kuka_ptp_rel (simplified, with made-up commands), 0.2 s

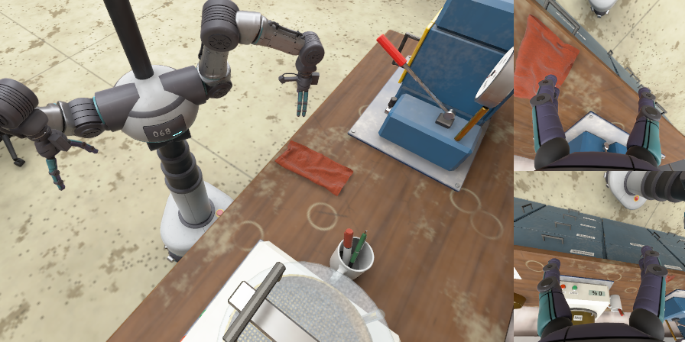R joints 159 56 66 108 -45 -102 -82, 240 -200 224, 13 13 -98, -71 71 0, 83, tips 0 -50 96, 8 49 97, -8 49 97. L joints 159 -5 -65 112 23 -66 -99, 187 386 131, 0 0 -100, -90 43 0, 83, tips 0 50 96, 8 -50 97, -8 -49 97. Torso joints 271. Camera 709 -7 738, -49 24 -84, 43 90 1

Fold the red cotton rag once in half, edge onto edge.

END
